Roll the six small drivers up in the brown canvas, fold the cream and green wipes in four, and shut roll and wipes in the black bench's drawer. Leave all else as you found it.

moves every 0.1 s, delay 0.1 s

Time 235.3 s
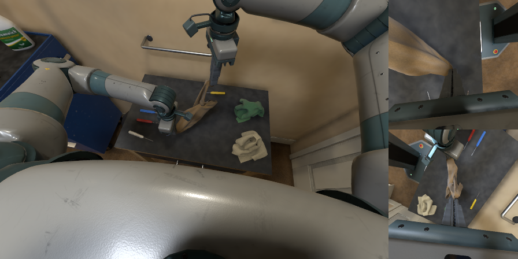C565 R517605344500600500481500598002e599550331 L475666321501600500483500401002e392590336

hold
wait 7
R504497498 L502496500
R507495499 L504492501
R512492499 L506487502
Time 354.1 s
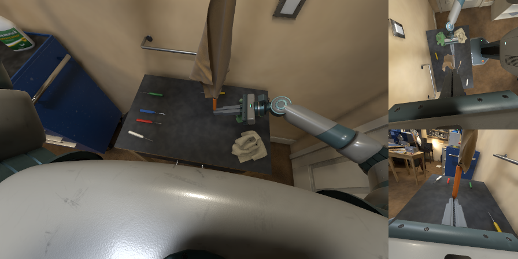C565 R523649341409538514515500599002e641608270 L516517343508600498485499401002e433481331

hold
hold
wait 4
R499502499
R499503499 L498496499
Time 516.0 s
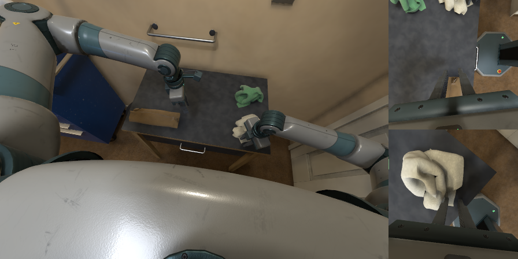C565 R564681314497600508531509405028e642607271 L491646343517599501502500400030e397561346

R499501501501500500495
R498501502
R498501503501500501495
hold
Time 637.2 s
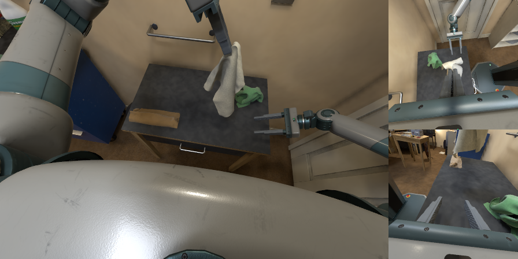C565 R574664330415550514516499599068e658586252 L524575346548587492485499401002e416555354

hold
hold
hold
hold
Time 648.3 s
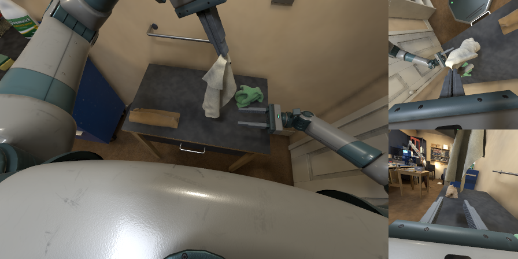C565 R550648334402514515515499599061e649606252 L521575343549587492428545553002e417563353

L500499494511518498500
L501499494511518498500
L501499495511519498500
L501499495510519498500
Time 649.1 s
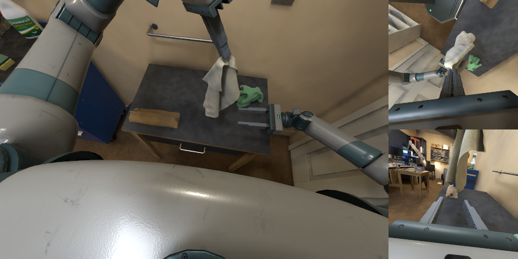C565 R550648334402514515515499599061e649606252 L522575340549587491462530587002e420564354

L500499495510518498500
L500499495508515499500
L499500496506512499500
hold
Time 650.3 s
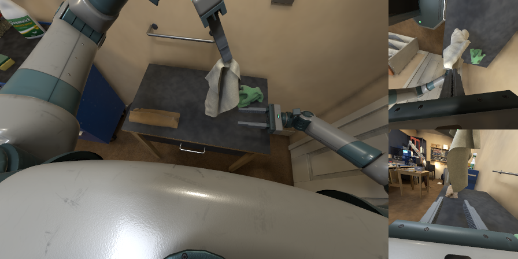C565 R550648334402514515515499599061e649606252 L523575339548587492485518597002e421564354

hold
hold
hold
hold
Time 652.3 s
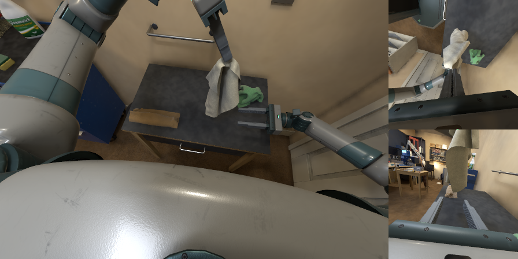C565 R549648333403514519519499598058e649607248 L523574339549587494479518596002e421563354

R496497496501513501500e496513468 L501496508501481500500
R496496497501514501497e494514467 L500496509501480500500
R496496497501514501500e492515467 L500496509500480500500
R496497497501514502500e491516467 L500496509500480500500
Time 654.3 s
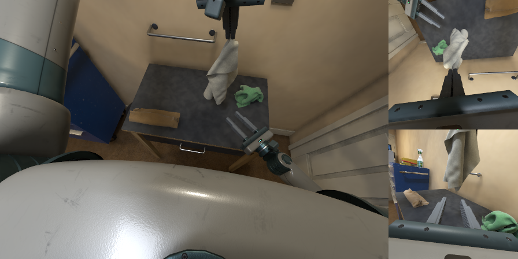C565 R540644333445505583583499555043e625632208 L526569357522587544403516517002e433527354

R490497502501514500500 L500496509501480500500e515470493
R490497502502513500497 L500495508501480500500e517473493
R492497502501511501500 L500496507501483500500e514476493
R493498501501508501500 L500496505500487500500e510481494
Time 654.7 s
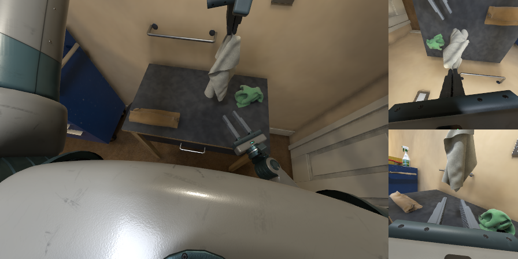C565 R537643334458504591591499542040e613639204 L526568360511587548401516494002e439517352

L499498503500492500500e505488496
R497499500500503500500
hold
R499499499
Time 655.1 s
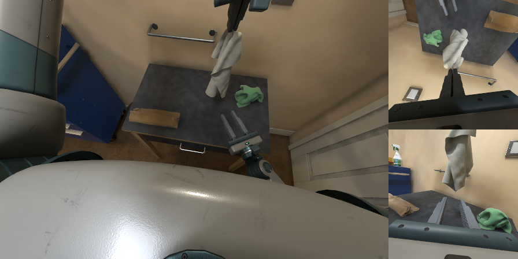C565 R536643335464503593593499536040e609641202 L526567361507587549402516485002e440514351

hold
hold
hold
hold
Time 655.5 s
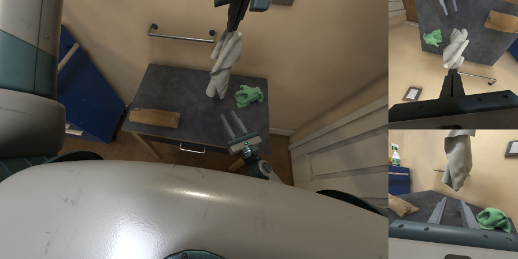C565 R536643335464503593593499536040e609641202 L526567361506587549402516485002e440514350

hold
hold
hold
hold
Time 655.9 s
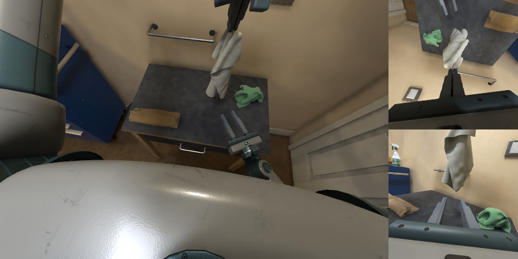C565 R536643335464504593593499536040e609641202 L526567361506587549402516485002e440514350

hold
hold
hold
hold
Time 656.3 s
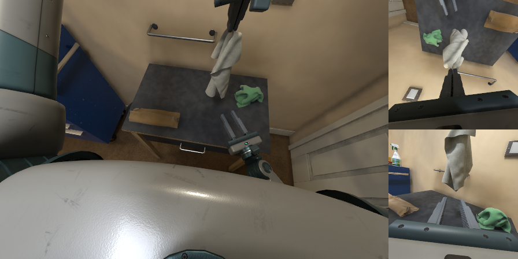C565 R536643335464504593593499536040e609641202 L526567361506587549402516485002e440514350

hold
hold
hold
hold
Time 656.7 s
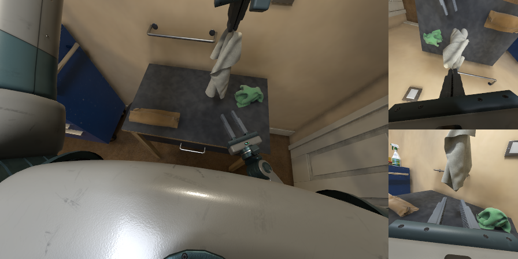C565 R536643335464504593593499536040e609641202 L526567361506587549402516485002e440514350

hold
hold
hold
hold
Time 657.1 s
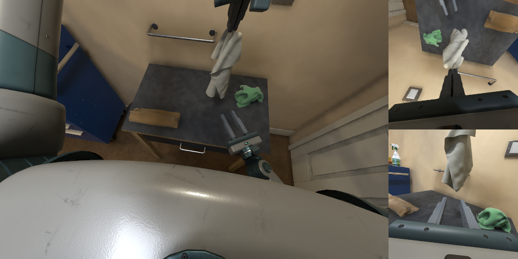C565 R536643335464504593593499536040e609641202 L526567361506587549402516485002e440514350

hold
hold
R498498502501503500500
R497496505501506500500
R495493508502510500500
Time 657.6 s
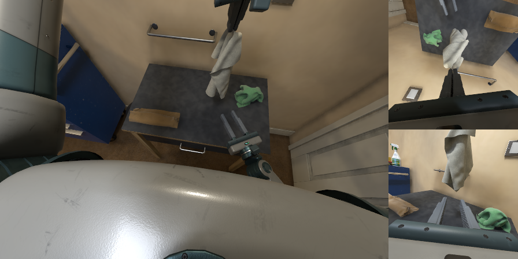C565 R536643335466503594594499534040e606642202 L526567361506587549402516485002e440514350

R494491510502513500497
R493490512503515500500e442520496
R494490512503516500500e435519496
R494490512503516500500e431517496
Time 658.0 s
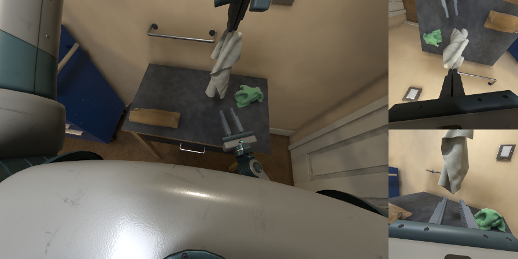C565 R534640339480500598598499520037e589649201 L526567361506587549402516485002e440514350

R494490512502516501500
R495490512502516501500
R495490513502515501500
R496492515502512500500
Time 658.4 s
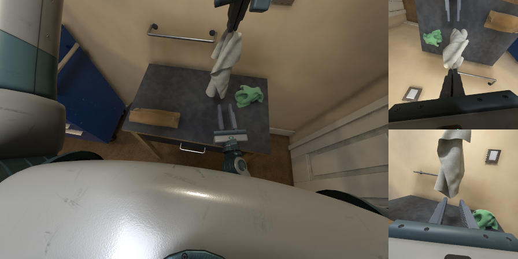C565 R532637343498498600600499501037e567653200 L526567361506587549402516485002e441514351

R498494518502509500500e461505515
R500496519e478505518
R501497518
R501498518
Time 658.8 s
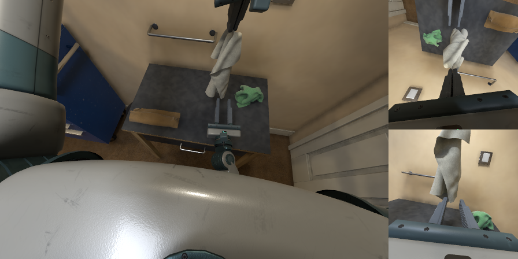C565 R532635350508496600600499492037e557655206 L527567361506587549402516485002e441514351

R502498517
R501498514
R501499510
hold
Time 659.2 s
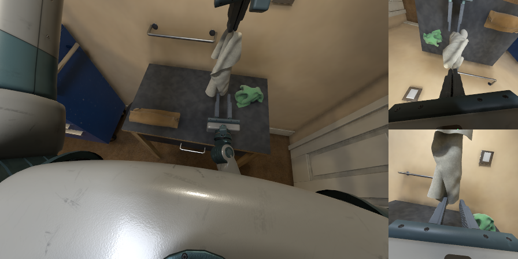C565 R532635355509496600600499491037e558656211 L526567361506587549402516485002e441514350

hold
R500499500
hold
hold
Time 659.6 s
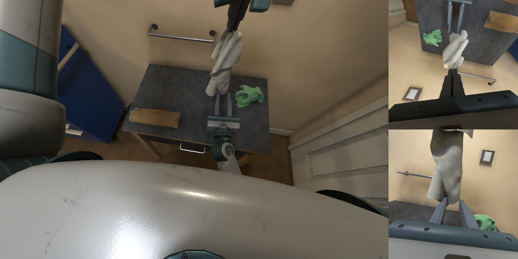C565 R532635356508496600600499492037e558656212 L526567361506587549402516485002e441514350

hold
hold
hold
hold
R501499498
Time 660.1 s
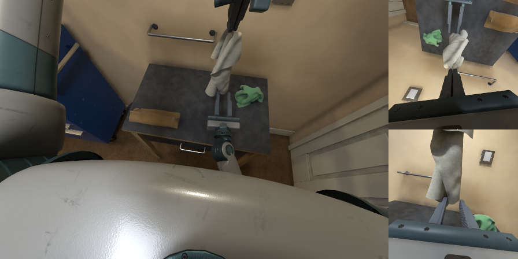C565 R532635357508496600600499492037e558656212 L526567361506587549402516485002e441514350

hold
hold
hold
hold
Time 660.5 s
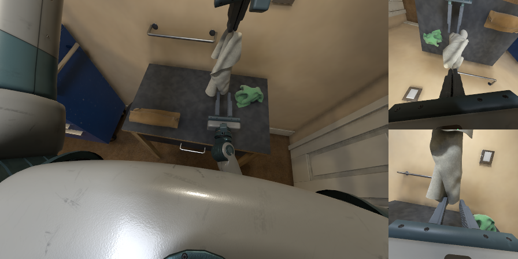C565 R533635356508496600600499492037e559656212 L526567361506587549402516485002e441514350

L499499499500498500500
L499499499500495500500
L500499499500492500500
L500499500500490500500e509489496
L500499500500489500500e509482493
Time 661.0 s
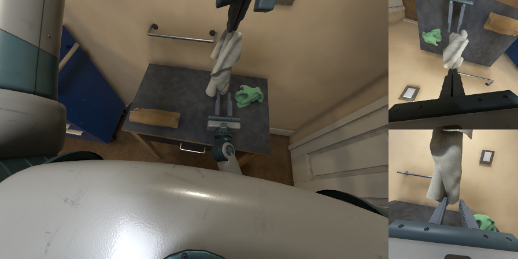C565 R533635356508496600600499492037e559656212 L526567361504587549404516479002e442513350

L499499500500488500500
L499498499500488500500
L499499500500488500500e512493496
L499499500501488500500e511486493
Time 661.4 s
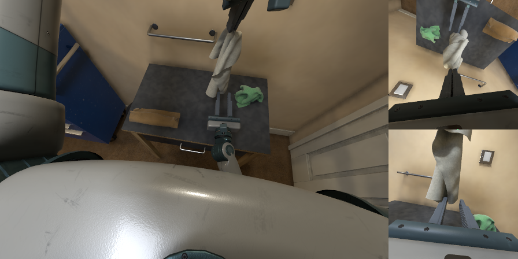C565 R533635356508496600600499492037e559656212 L526567362497587549407516466002e446509348

L499499500501488500500e511481490
L499499499500488500500
R499499499 L499498499500488500500
L499499499500488500500
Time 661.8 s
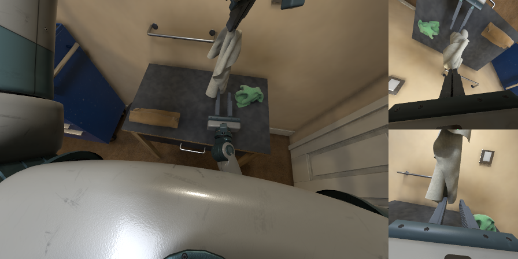C565 R533635356508496600600499491037e559656212 L526567362490587548413516453002e449503346

L498499499500489500500e511494496
L498499498500489500500e511488493
L498498497501488500500e511483490
L498499496501488500500
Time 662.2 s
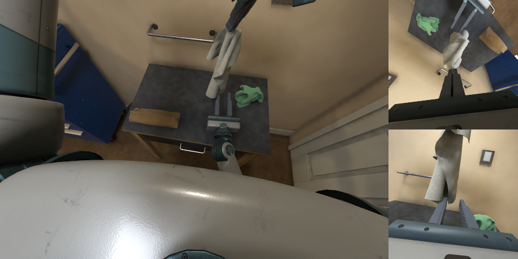C565 R532635356508496600600499492037e558656212 L526567362483587547420516442002e453501344

L498498497500488500500
L497499497500488500500
L497499498500488500500e510496496
L498499497500488500500e511490492
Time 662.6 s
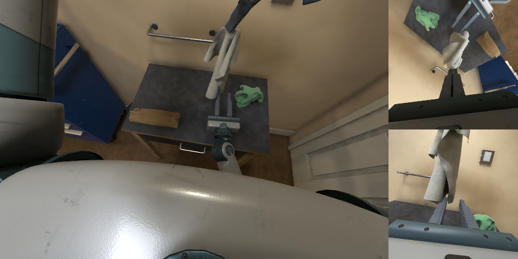C565 R533635356508496600600499492037e558656212 L525567361476587544430516430002e457498342

L497499496500488500500e511484488
L497499491500489500500e509486489
L495499486500491500500
L494499484
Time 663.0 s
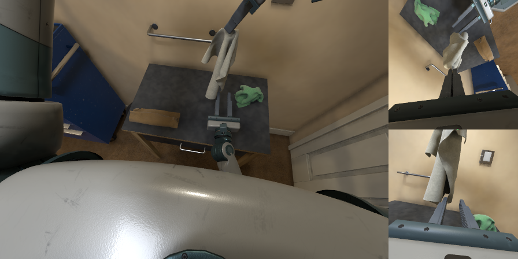C565 R532635356508496600600499491037e558656212 L524567360471587541439516422002e460493339

L494499485
L495499489
hold
hold
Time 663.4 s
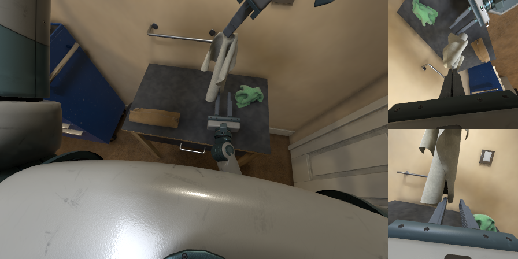C565 R533635356508496600600499492037e558656212 L523567356470587540442516420002e460492337

hold
hold
hold
hold
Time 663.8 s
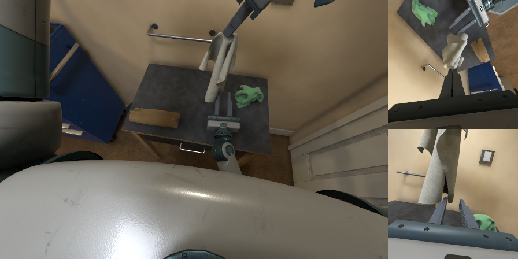C565 R532635356508496600600499492037e558656212 L523567355470587539442516420002e460492337

hold
hold
hold
hold
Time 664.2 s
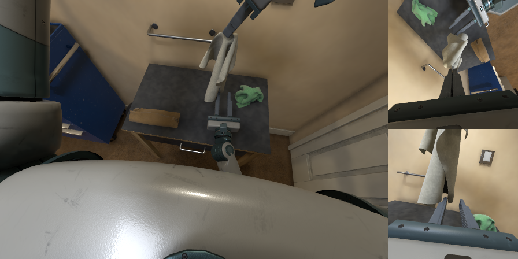C565 R533635356508496600600499492037e558656212 L523567355470587539442516420002e460492337

L501499498
hold
hold
hold
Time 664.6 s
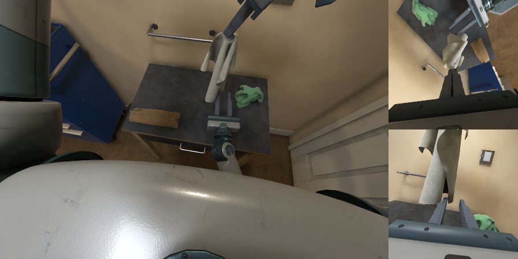C565 R533635356508496600600499492037e558656212 L523567355470587539442516420002e461492337

hold
hold
hold
hold
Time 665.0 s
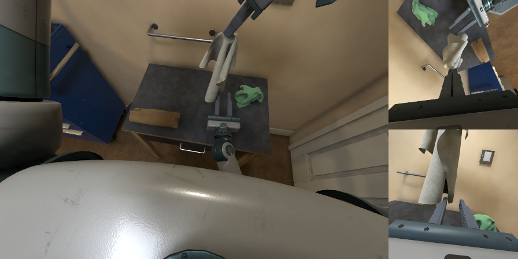C565 R533635356508496600600499492037e558656212 L523567355470587539442516420002e461492337

hold
hold
hold
hold
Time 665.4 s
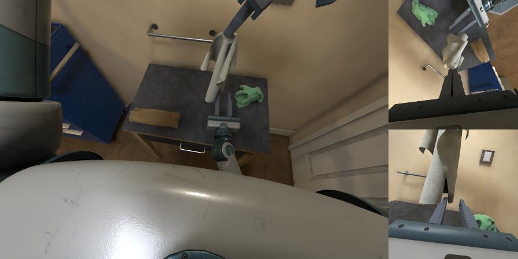C565 R532635356508496600600499492037e558656212 L523567355470587539442516420002e461492337

hold
hold
hold
hold
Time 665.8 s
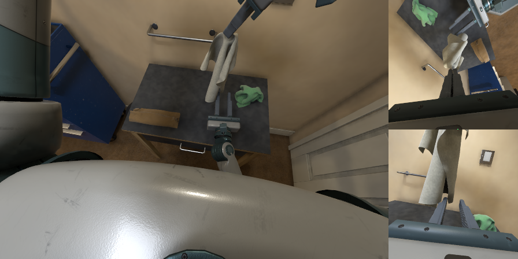C565 R532635356508496600600499492037e558656212 L523567355470587539442516420002e461492337

hold
hold
hold
hold
R500500494500499500500
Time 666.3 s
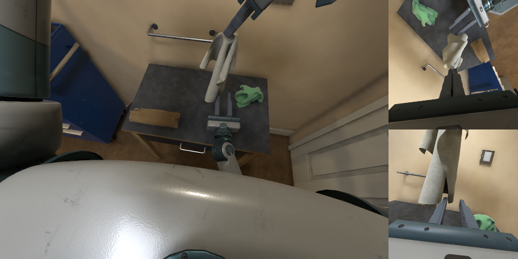C565 R532635356508496600600499492037e558656212 L523567355470587539442516420002e461492337

R501500488500498500500
R502501481500496500500e514496482
R502501476500495500500
R503501473500494500500
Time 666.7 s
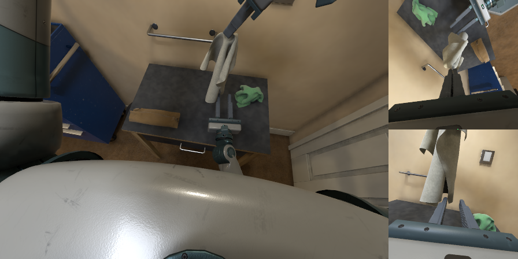C565 R533635353506496600600500494037e561655209 L523567355470587539442516420002e461492337

R502502471500494500503
R502502471500494500500
R502502472500495500500
R502501477500495500500e513491477
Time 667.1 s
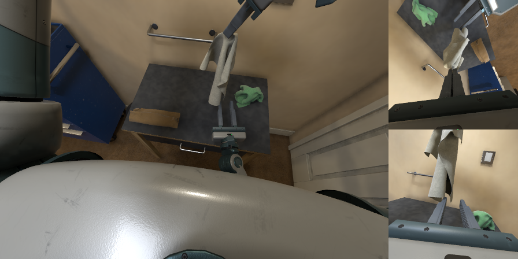C565 R534636343499496600600500501040e570652198 L523567355470587539442516420002e461492337

R501500482e508492482
R500500489501498500500
hold
L499499499
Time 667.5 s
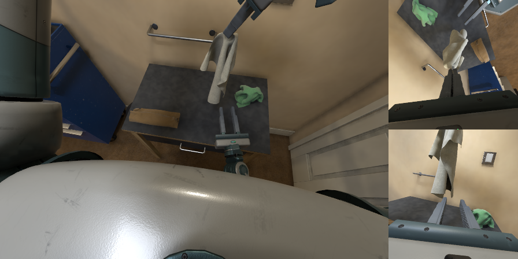C565 R535637338495496600600500505040e572650193 L523567355470587539442516420002e461492338

hold
hold
hold
hold
